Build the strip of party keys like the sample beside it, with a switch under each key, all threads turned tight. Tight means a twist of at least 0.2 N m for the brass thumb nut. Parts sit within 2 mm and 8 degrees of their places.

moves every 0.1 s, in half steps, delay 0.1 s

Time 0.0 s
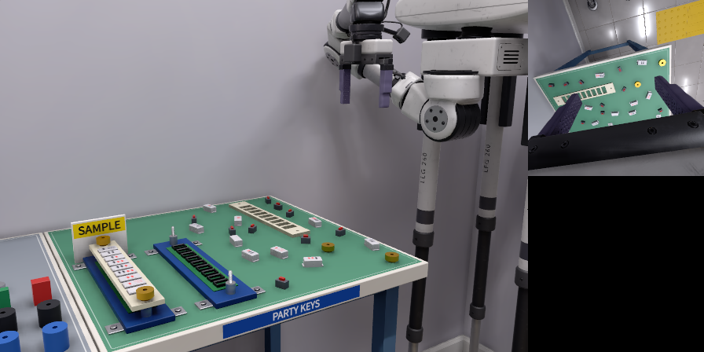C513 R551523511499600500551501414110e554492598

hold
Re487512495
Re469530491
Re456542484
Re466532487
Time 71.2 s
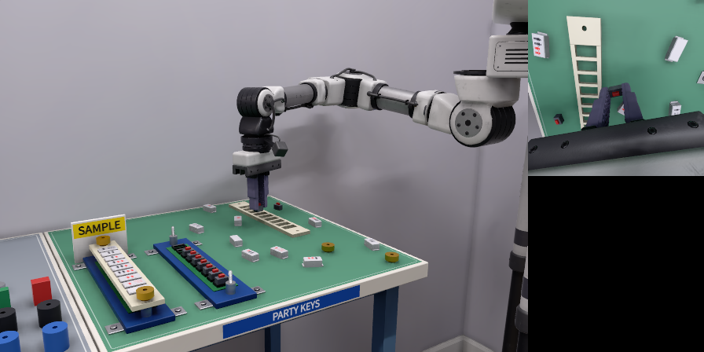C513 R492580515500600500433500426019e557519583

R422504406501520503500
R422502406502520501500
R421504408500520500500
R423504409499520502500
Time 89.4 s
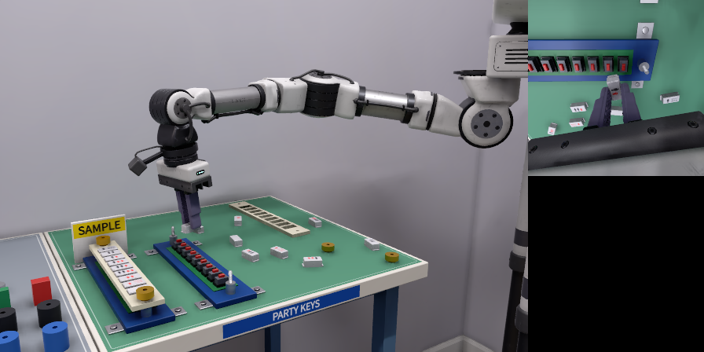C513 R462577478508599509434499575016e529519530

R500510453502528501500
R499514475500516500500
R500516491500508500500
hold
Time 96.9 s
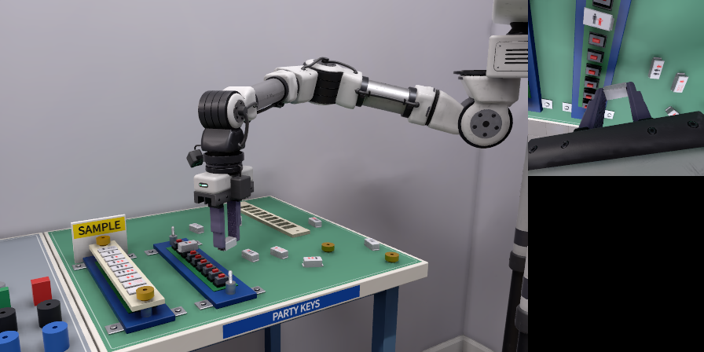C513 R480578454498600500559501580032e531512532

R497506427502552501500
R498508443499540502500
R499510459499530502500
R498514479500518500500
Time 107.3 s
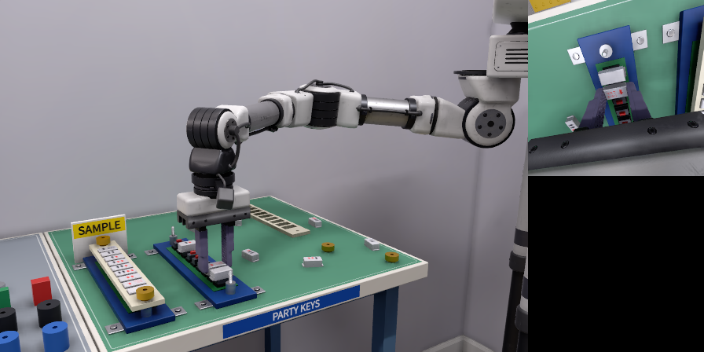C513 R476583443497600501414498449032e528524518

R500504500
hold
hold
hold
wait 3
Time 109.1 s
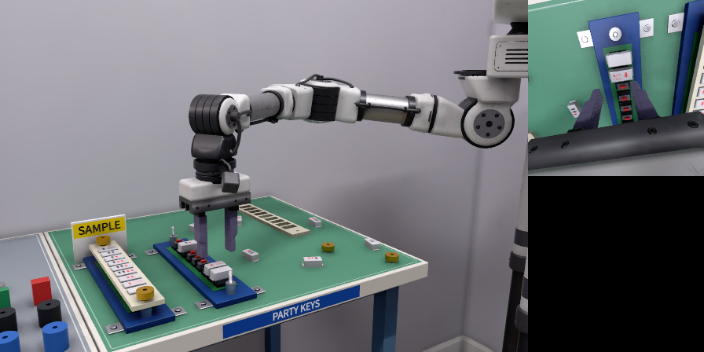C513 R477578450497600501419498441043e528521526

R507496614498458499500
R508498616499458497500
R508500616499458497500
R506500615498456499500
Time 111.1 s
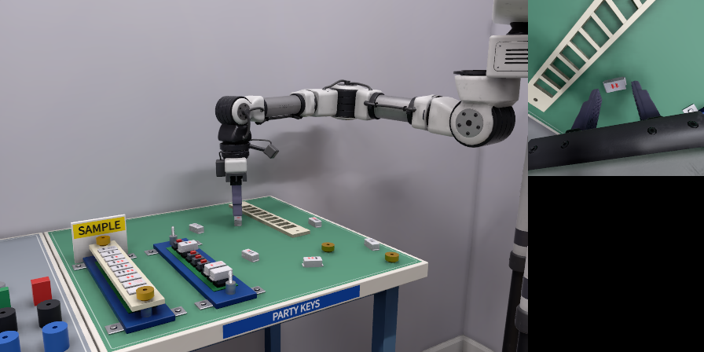C513 R482585526500600500506500400046e554526582

R501522503
R501524503
R500518500
R500510500
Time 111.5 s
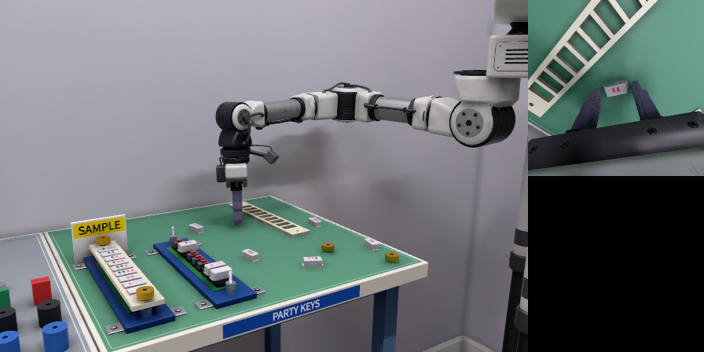C513 R482589527500600500506500400046e554528582

R500504500
R500502500
R500500500500500500492
R500500500
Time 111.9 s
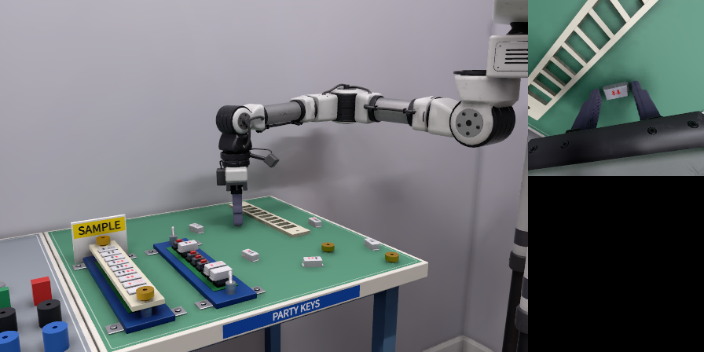C513 R482590527500600500506500400046e554529582

hold
R500500500500500500492
hold
R500500500500500500492
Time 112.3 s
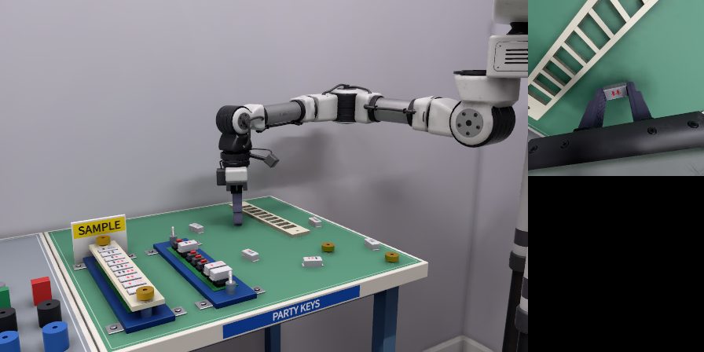C513 R482590527500600500506500400032e554529582

hold
hold
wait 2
R500482500500502500500
R499464497500504500500
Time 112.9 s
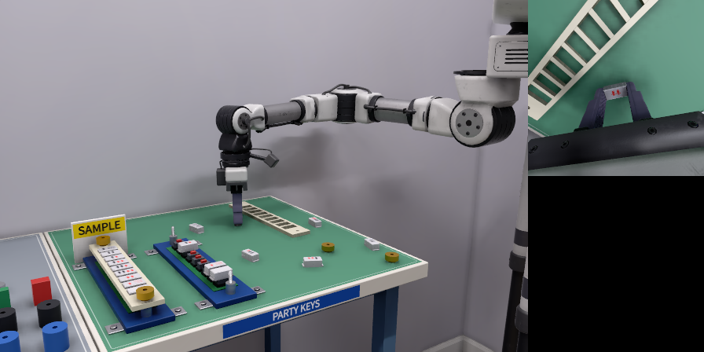C513 R482590527500600500506500400032e554529582

R497448483502514501500
R496444460502526501500
R494456429500534500500
R491472403500540500500
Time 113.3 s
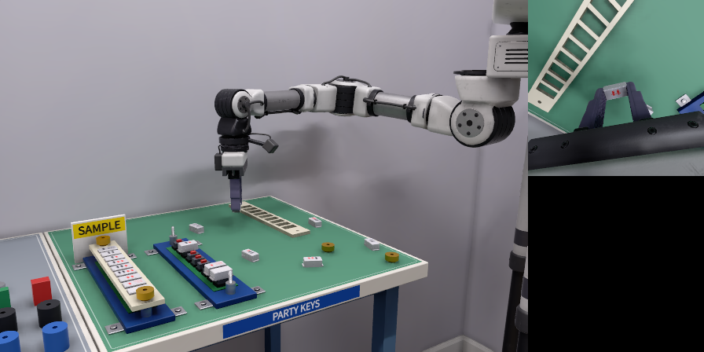C513 R482580521500600500493500400032e552524580

R488488388500542500500
R487496385500544500500
R489500386500544500500e452504423
R489500386499544502500
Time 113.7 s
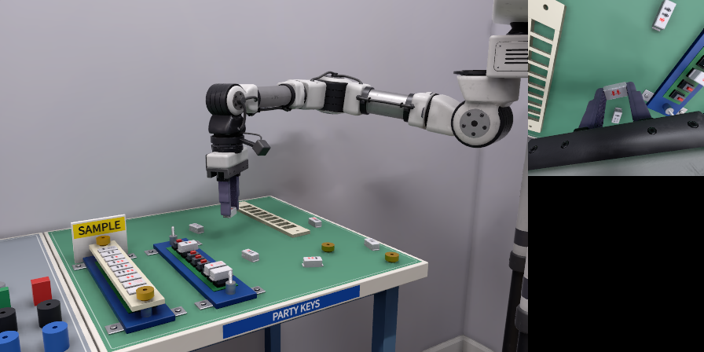C513 R479577498499600500463500407032e542521566

R487502385501542503500
R487502385502542501500
R489502386502544501500
R490502389501544503500
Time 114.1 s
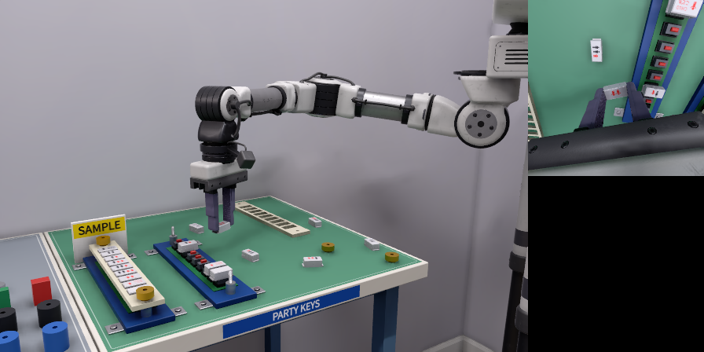C513 R476577474498600501436499423032e533521548

R489504398501538503500
R489504411500532500500
R493508431500526500500
R496512451501520503500
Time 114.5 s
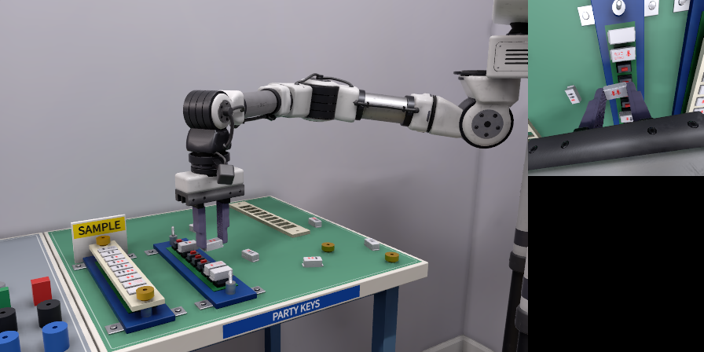C513 R474577453498600501418499443032e528521528

R498514474501512503500
R498514490
hold
hold
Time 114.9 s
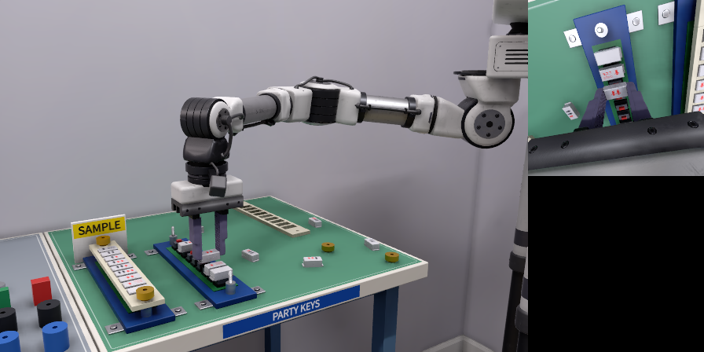C513 R473580448497600502414498449032e528522521

R500500500
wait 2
R500504500
R500508500
R500512500
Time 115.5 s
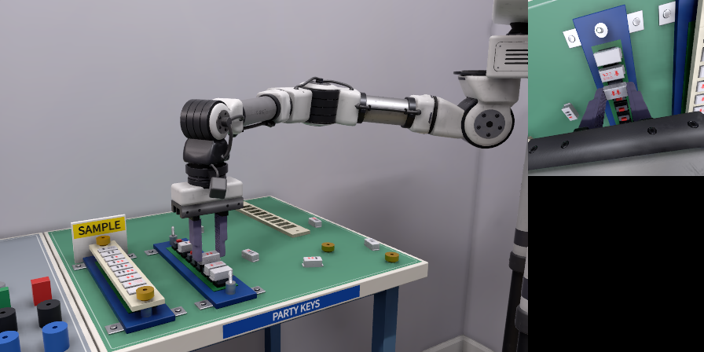C513 R473581448497600502414498449032e528523521

R500512500
R500510500
R500506500
R500506500
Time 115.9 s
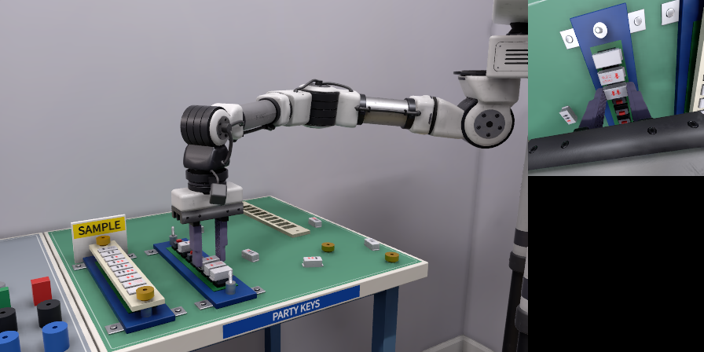C513 R473583448497600502414498449032e528524521

R499506502
hold
hold
R500504500501502498511
hold
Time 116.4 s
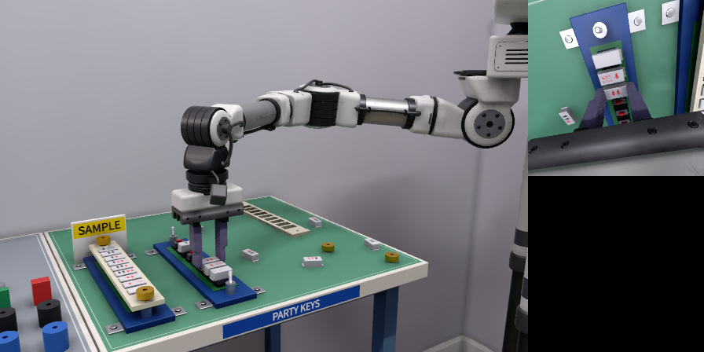C513 R473583448496600501414497449032e528524522

hold
R499504502500500500500
R500500500
hold
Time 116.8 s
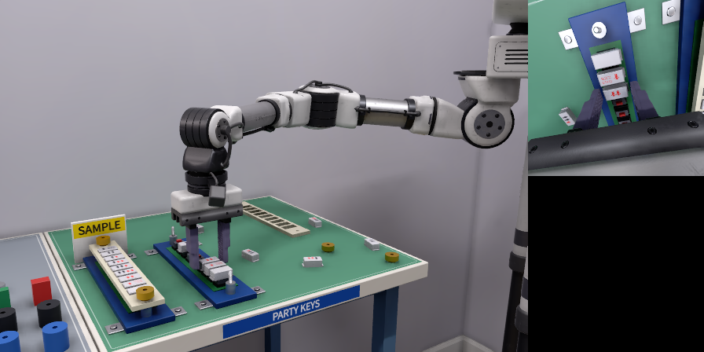C513 R473584448497600501414498449043e528524521

hold
hold
R501482503500498500500
R505468507500494500500
R519468528500484500500
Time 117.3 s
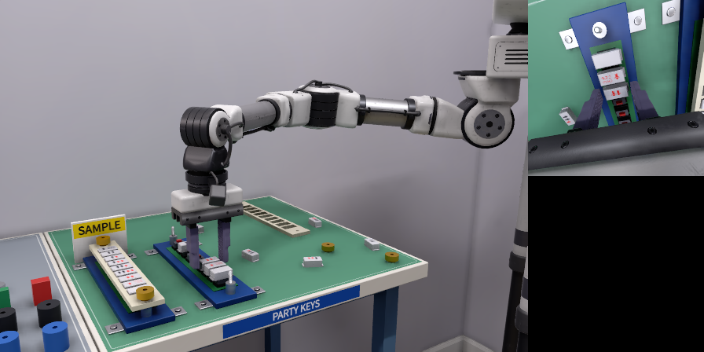C513 R473583448497600501414498449043e528524522

R536480552498472499503
R551488576498460499500
R561494587498454499500
R565496592498450499500
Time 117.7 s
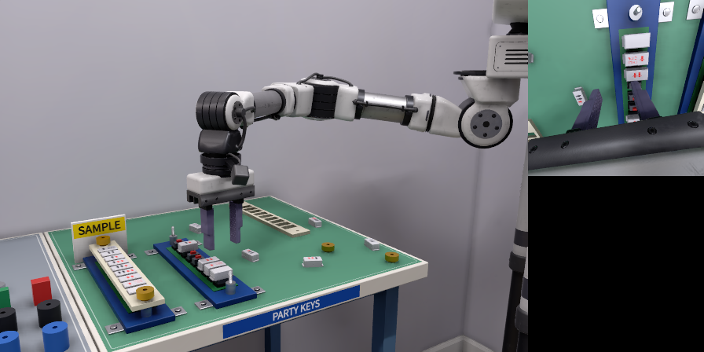C513 R480578458497600500425498434046e530521535

R565496592498450499500
R566498595500450500500
R566498595501450498500
R564498594501450498500
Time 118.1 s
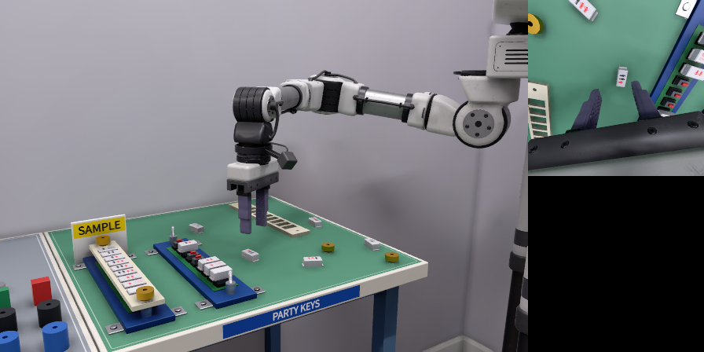C513 R494578477497600499453498412046e538520558

R565500592501450498500
R565500592499450497500
R565498592499450497500
R566500595500450500500
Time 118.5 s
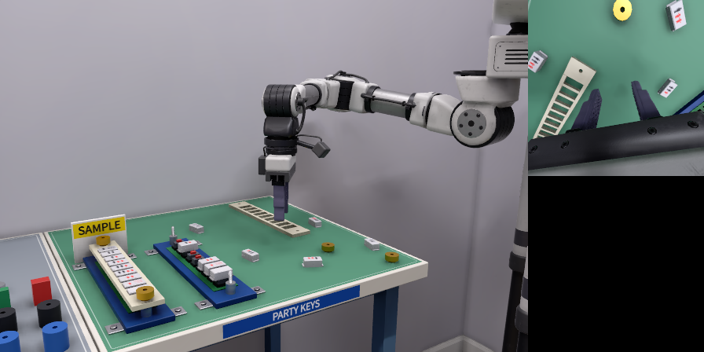C513 R508578496498600499487499401046e551520577

R565502592500450500500
R559510582501454498500
R548520569501460498500
R533528549501470498500
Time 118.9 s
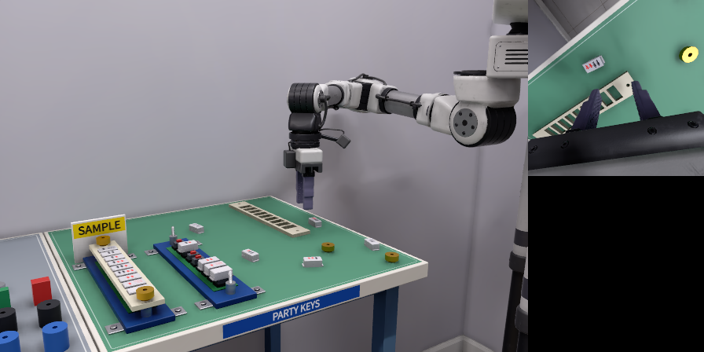C513 R521579515499600499522499402046e568523593

R520530531500478500500
R511526514502486501500
R504518505502492501500
R502510501501496498500
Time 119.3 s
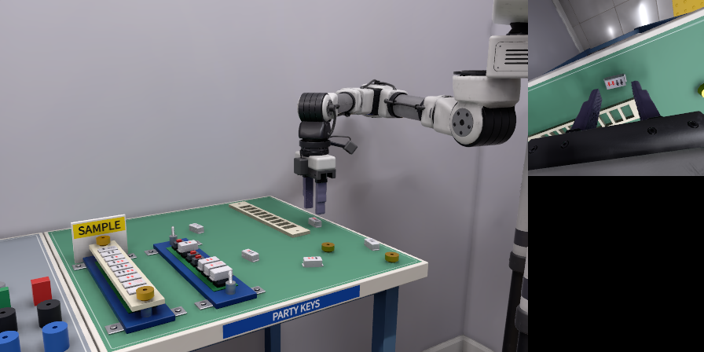C513 R527584523500600500539500408046e577527598

hold
R500500500500500500500
hold
R500500500
R500508500
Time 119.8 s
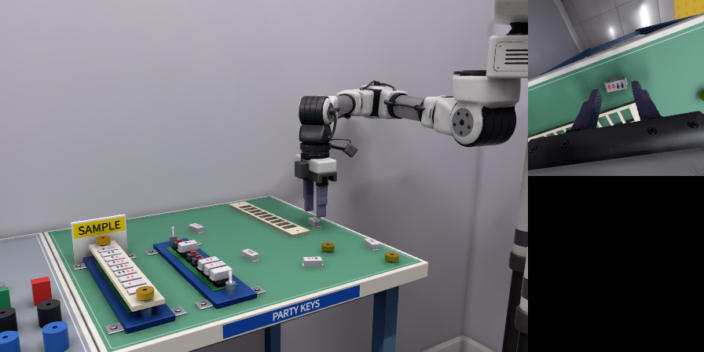C513 R527586523500600500541500409046e577528598

R500514500500502500500
R502520501
R502522501500502500500
R500520500
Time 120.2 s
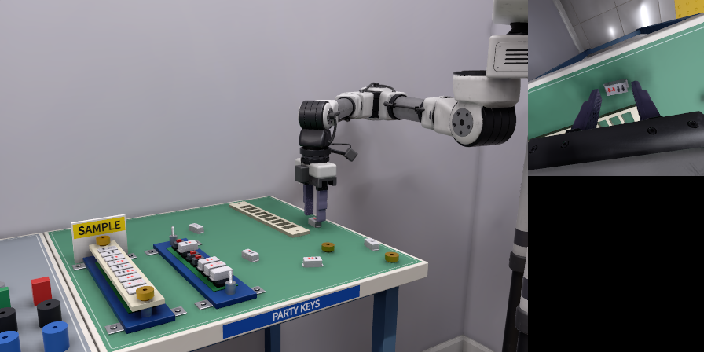C513 R527589523500600500540500408046e577529598

R498512499
hold
hold
R500500500500500500492
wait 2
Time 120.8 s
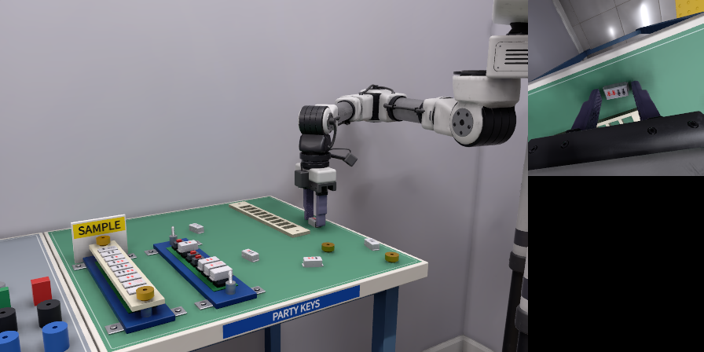C513 R527591523500600500539500408046e577530598

hold
R502500501500500500492
hold
R500500500500500500492
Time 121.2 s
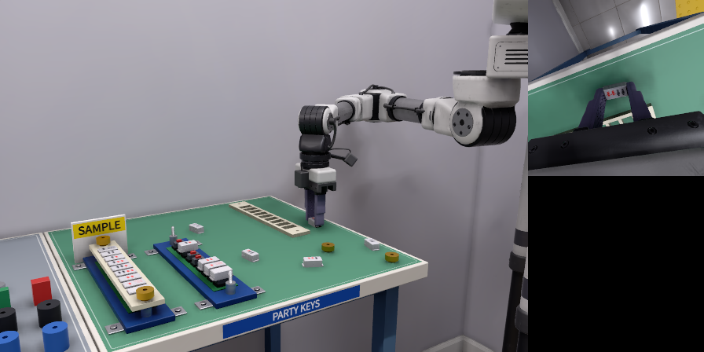C513 R527591523500600500539500408032e577530599

hold
hold
hold
R500482500500502500500
R499464497500506500500
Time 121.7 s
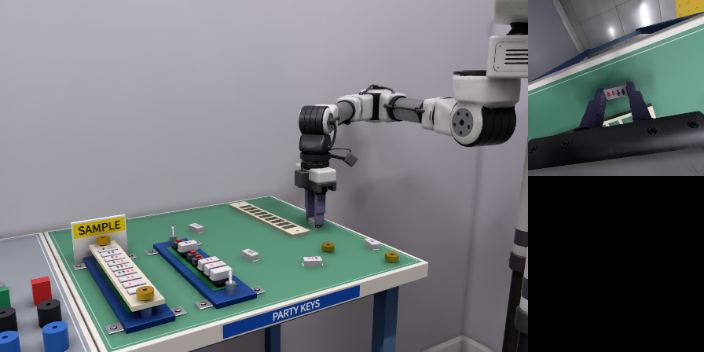C513 R527591523500600500539500408032e577530599

R490448488500516500500
R478442473500528500500
R457452449500540500500e439474462
R441468427500546500500e417482444
